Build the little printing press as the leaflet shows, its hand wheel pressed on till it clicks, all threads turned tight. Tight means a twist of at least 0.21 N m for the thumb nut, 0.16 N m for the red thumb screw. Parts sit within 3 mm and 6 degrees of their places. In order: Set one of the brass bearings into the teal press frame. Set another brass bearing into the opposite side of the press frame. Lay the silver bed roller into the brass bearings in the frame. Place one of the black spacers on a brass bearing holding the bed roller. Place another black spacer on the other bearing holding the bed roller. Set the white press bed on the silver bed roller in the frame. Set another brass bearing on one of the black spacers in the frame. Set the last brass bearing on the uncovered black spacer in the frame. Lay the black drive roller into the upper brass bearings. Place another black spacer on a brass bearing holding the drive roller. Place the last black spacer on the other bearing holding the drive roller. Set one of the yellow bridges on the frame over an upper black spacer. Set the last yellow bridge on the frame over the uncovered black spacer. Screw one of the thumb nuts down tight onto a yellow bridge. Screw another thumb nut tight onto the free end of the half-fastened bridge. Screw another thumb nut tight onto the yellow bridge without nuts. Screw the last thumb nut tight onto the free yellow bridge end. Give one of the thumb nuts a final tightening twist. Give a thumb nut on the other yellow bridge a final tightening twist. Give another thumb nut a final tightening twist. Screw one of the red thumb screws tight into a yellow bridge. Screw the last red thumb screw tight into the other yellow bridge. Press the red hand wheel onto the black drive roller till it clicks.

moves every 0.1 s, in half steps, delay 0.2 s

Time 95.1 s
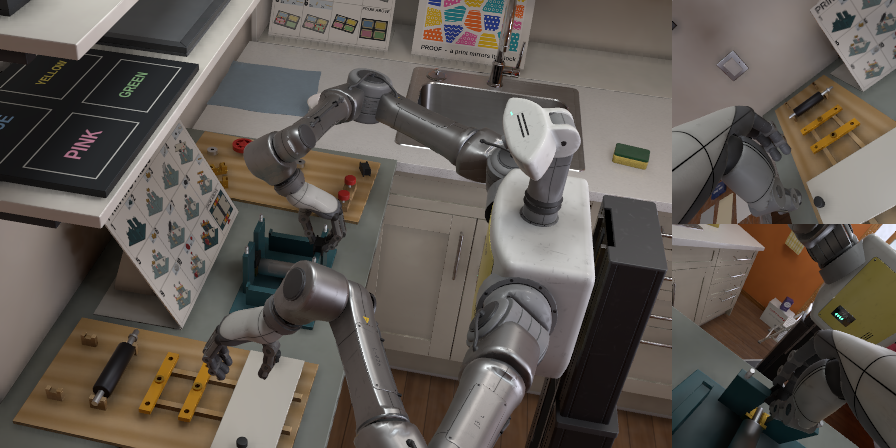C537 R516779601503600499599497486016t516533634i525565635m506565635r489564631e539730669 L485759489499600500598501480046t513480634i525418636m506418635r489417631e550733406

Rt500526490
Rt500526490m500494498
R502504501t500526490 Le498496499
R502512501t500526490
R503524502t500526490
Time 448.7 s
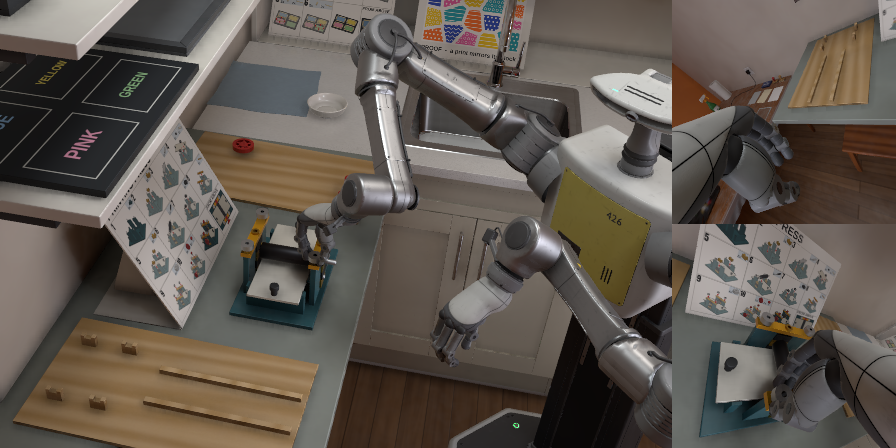C537 R512777584500600500430500571019t516533634i525565635m509571637r489547560e543687645 L575767512500600501585500553030t515472634i525426635m507427635r489426631e645730451

Rt500507498i500498499m500494498
Rt500499500i500501500m501500500
Rm500501500
Ri500501500m500502500
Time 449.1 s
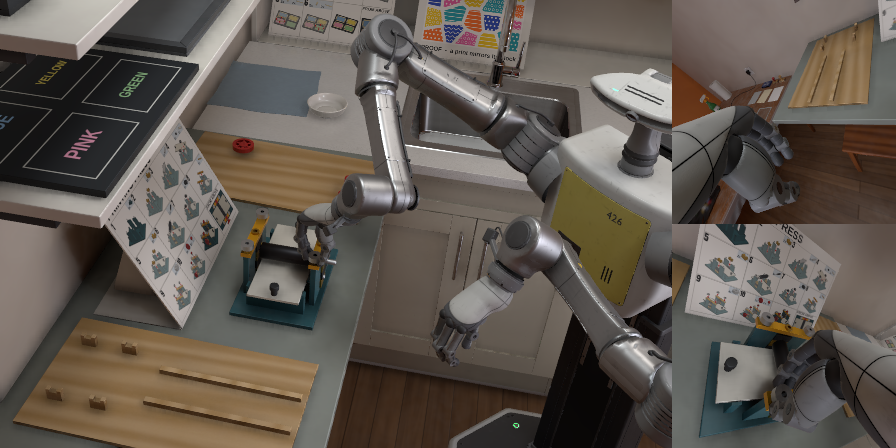C537 R512777584500600500430500572020t516532634i526566635m509571637r489547560e543687645 L575767512500600501585500553030t515472634i525426635m507427635r489426631e645730451

R503498502t500500499i500501500m500502500
Rt500498500i500503500m500504500
Rt499495499i499507500m499504499r500498503
Rt499495500i499508500m499502499r500497507
Rt500498500i500504500m499500499r500497507
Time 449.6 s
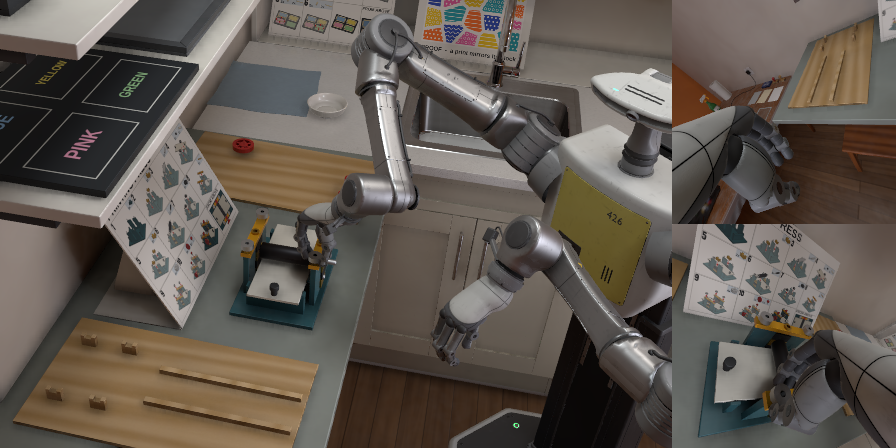C537 R513777584500600500431500572025t515530634i526568635m509574637r489547560e543687645 L575766512500600501585500553030t515472634i525426635m507427635r489426631e645730451

R502496501r500499506
R502484501m499499499r500500504
R499470502t500499500i500501500m499500500r500500503
R483452504500492500500t500499500
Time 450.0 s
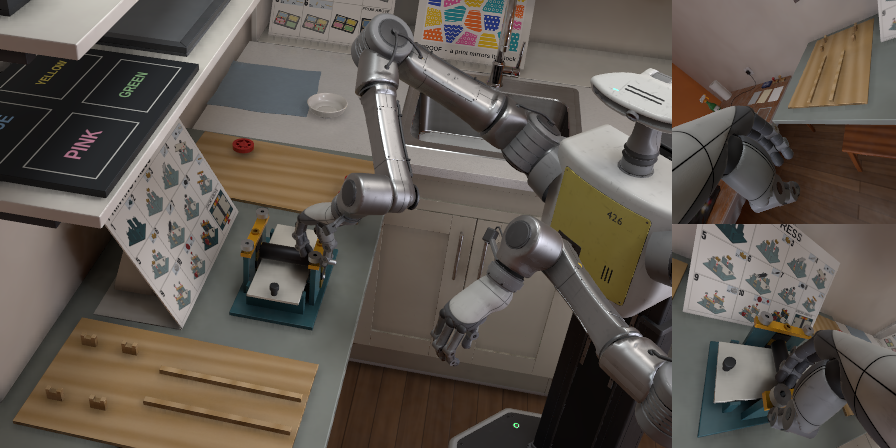C537 R513777584500600500431500572033t515526634i526575635m508576635r489544568e543687645 L575767512500600501585500553030t515472634i525426635m507427635r489426631e645730451

R461442509500482500500
R433452517500466500500e508500540
R412472520500452500500e503514547
R403486522499446502500e499526551
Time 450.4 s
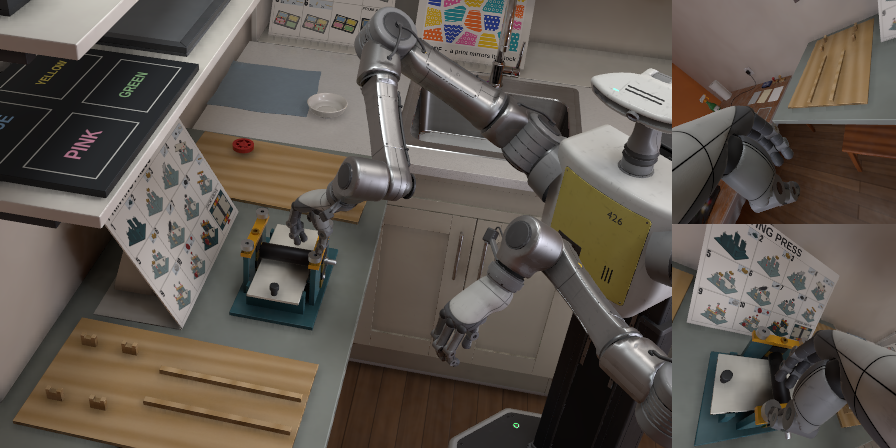C537 R508768585500600500426500568034t514525634i526576635m507576635r489544571e545685649 L575766512499600501585500553030t515472634i525426635m507427635r489426631e645730451

R405494523498448503500e498530548
R416500521498456503500
R433504517498464503500
R459510509499478502500
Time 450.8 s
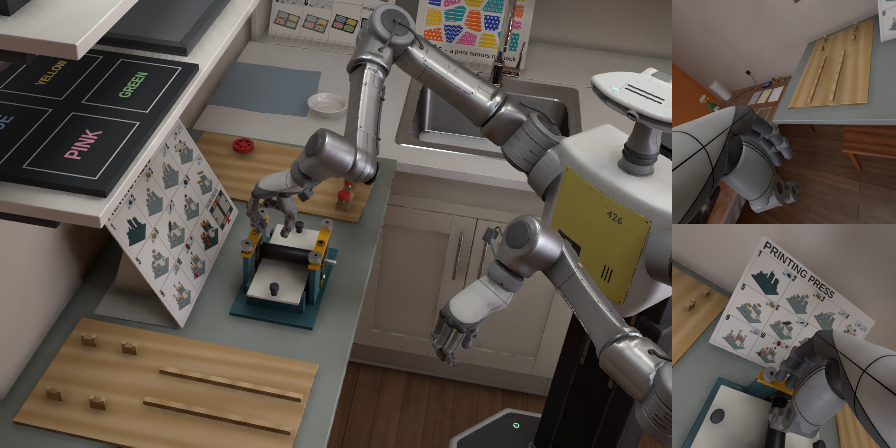C537 R488764589501600500407501536034t514525634i526576635m507576635r489544571e546689660 L575766512499600501585500553030t515472634i525426635m507427635r489426631e645730451

R481512504499490502500
R496508500
R501502498
hold
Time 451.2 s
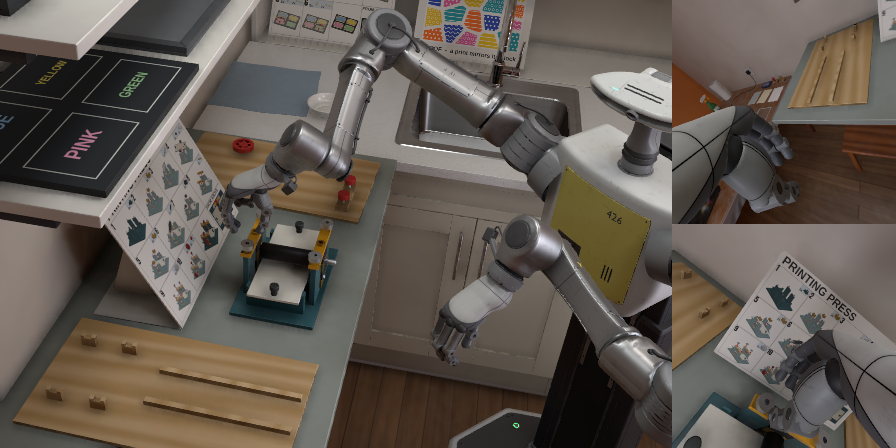C537 R477766592501600501402501519034t514525634i526576635m507576635r489544571e545693664 L575766512500600500585500553030t515472634i525426635m507427635r489426631e645730451

hold
hold
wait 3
R506504499
R507514500
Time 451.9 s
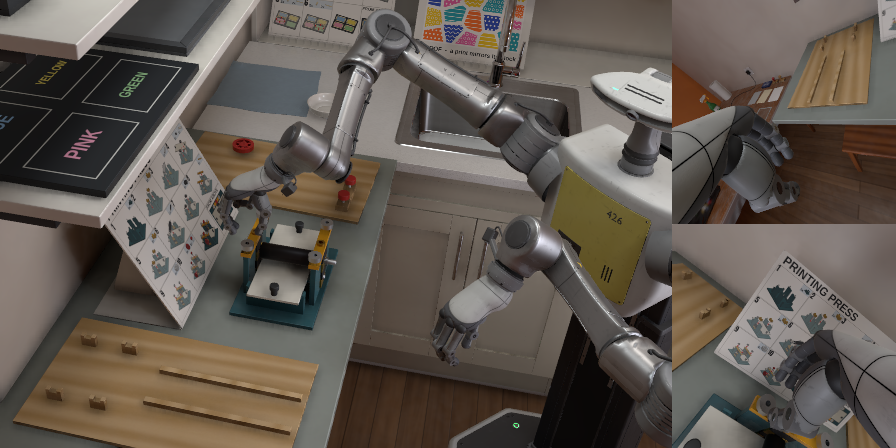C537 R477767591500600500402500519034t514525634i526576635m507576635r489544571e545693664 L575766512500600500585500553030t515472634i525426635m507427635r489426631e645730451

R509526501
R507532500
R504530500
R504526500
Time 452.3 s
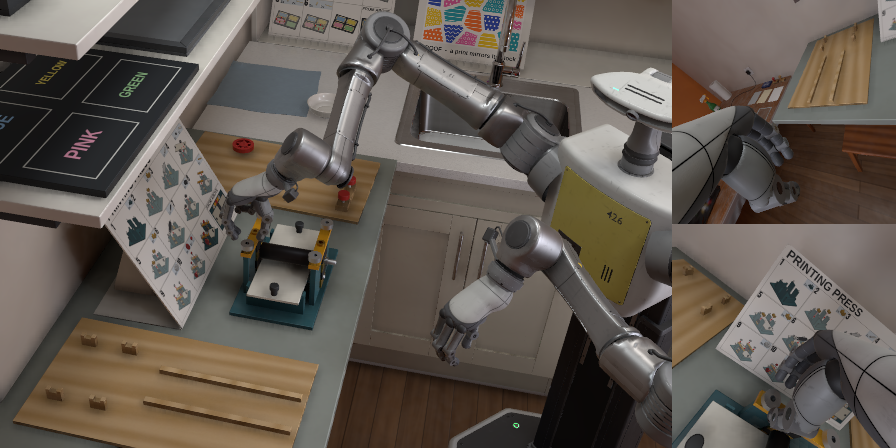C537 R478771591500600500402500519034t514525634i526576635m507576635r489544571e544694664 L575766512500600501585500553030t515472634i525426635m507427635r489426631e645730451

R503516499499502502500e494502487
R503510499
hold
hold
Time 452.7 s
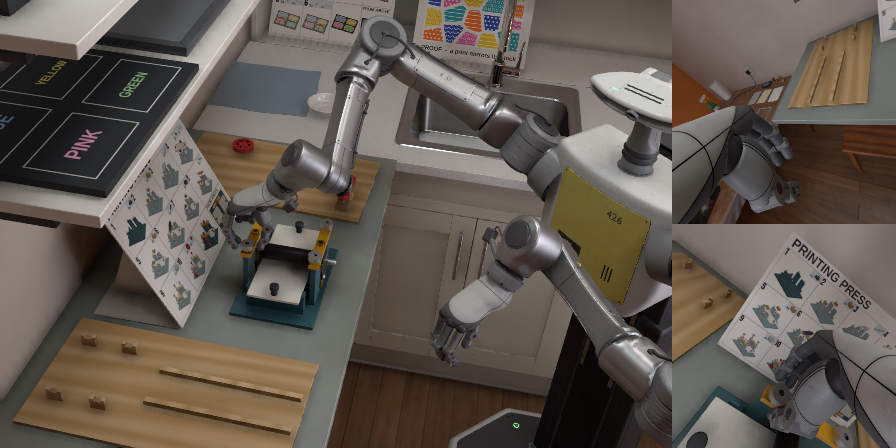C537 R478777591500600500402500520034t514525634i526576635m507576635r489544571e543696663 L575766512500600500585500553030t515472634i525426635m507427635r489426631e645730451

Rt500501500m500498500
Rt501505501i500496501m500494500
Rt501508501i500493501m500491500
Rt501507500i500490500m500495500
Rt501505500i500494500m500498500
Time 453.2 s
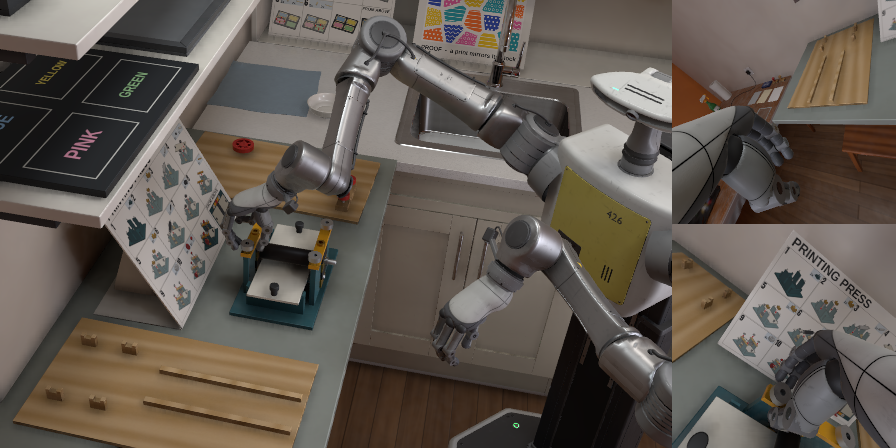C537 R478777591500600500402500520031t515527634i526575635m507573635r489544571e543696663 L575766512500600500585500553030t515472634i525426635m507427635r489426631e645730451

Rt500503499i500498499m500498499
Rt502516495i499493497m500492496r500500499
Rt503528490i498487495m499486494r500500497
R504496500502502501500t504533486i497483494m499484493
R503496499502514501500t504535485i497482494m499483493r500500497
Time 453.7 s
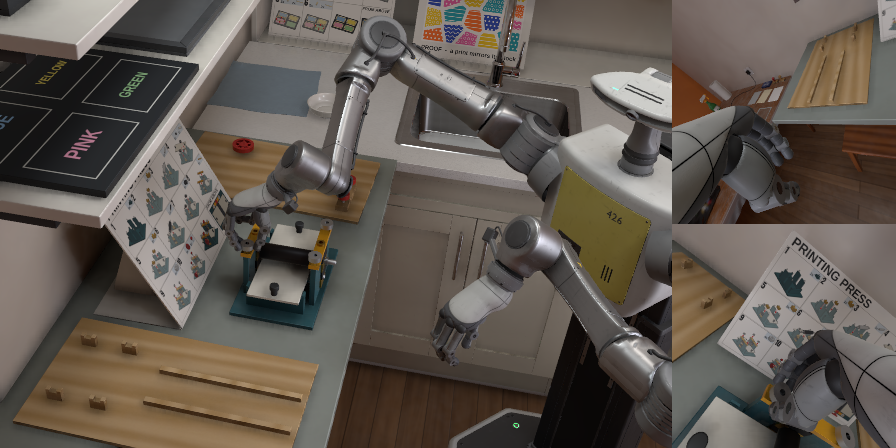C537 R478777592500600500402500520020t516533634i526569635m507568635r489544570e543696663 L575767512500600500585500553030t515472634i525426635m507427635r489426631e645730451

R504496498500528500500t504534485r500500497
R504496498500534500500t504534485m499484493r500500497
R504496498500534500500t503532487i496483494m499485493r500500497
R504496498500522500500t503530488i497485494r500501497
